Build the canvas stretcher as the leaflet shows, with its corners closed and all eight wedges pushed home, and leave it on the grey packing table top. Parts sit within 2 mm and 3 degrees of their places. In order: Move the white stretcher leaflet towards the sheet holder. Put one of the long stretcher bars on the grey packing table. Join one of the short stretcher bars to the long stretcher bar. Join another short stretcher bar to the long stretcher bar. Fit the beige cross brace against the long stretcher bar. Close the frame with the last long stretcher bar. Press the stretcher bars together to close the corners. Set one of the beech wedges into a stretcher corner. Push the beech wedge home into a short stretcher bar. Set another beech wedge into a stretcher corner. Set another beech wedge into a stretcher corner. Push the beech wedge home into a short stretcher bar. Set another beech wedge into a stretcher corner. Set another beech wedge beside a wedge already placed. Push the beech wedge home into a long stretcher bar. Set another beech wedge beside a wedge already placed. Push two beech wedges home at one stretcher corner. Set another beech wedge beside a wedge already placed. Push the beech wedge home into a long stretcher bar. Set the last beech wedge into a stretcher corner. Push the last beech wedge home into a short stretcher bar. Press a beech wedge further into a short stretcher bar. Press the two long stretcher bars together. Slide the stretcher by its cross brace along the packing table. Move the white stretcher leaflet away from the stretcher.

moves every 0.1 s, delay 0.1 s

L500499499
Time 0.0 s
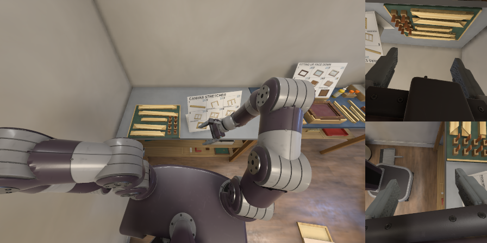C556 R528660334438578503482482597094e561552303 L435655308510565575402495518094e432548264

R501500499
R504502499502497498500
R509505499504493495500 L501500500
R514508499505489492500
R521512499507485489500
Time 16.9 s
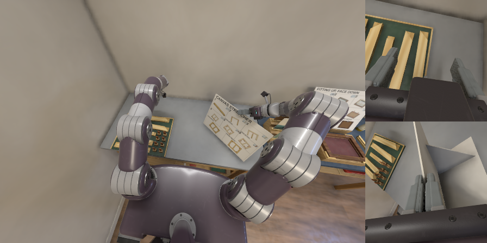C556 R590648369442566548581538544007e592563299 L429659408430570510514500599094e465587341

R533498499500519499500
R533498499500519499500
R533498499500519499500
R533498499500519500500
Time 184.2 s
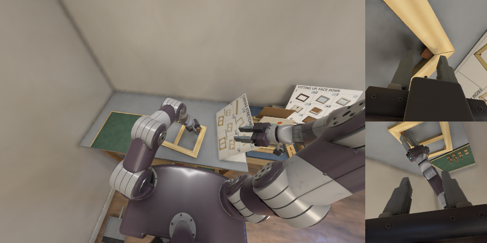C556 R567630321442571539444499417052e569534269 L533712375548586518581449529042e490601334

R495508505500505500500 L499493499
R490518512500510500504 L499487499
R486529519501516500500 L499482499
R484537525501521500500 L497480500501501500500
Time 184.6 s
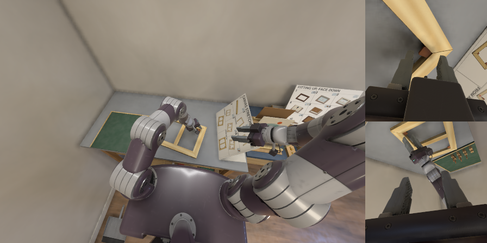C556 R564635325445571544436499423056e570537273 L532708375548586518581449529042e489597334

R482542528500524500500 L488486503504503500500
R481545529500526499500 L476495507508505501514
R480548528500527499500 L463499511513508502500
R481548527500527499500 L453499514518510503500
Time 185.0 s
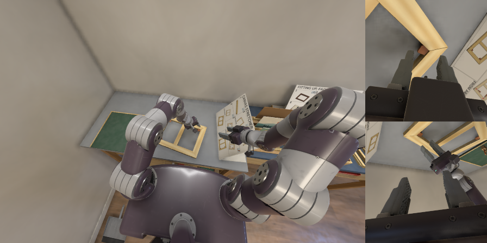C556 R556655338464570561413498450056e568549288 L525704377548585523583448520056e482594332

R482547527500527498500 L446499517521511506500
R482547527500527498500 L441499519523511508500
R482548527500526498500 L440500519523510511500
R482548527500526499500 L439500520523510514500
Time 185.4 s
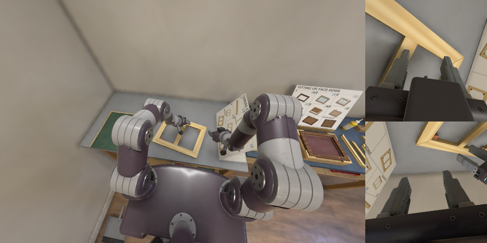C556 R548676351490571570401499487056e552569304 L502703385545579541588454490056e467598326

R482547527501527499500 L439499520522509517500
R482546525501526499500 L440499519521508518500
R483542520500522499500 L447500517518506518500
R487537515500517499500 L457504513514505516500
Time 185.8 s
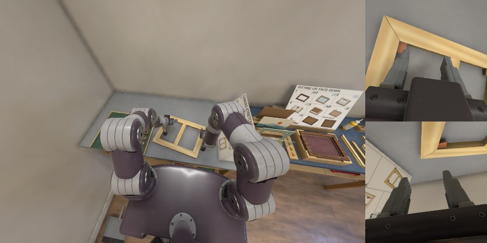C556 R541697363518571569403500525056e532589314 L476704393534573560593484467056e456604320

R493529508500510500500 L476511507508503510500e492513504
R497522501 L491515503504500505500
R500512499 L499510501
hold
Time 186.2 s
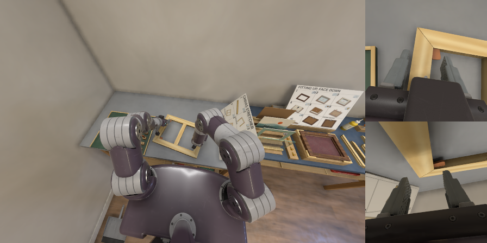C556 R538708366527571565407500537056e528599316 L466708396527570566593499463056e454609320

L501499498
hold
hold
hold
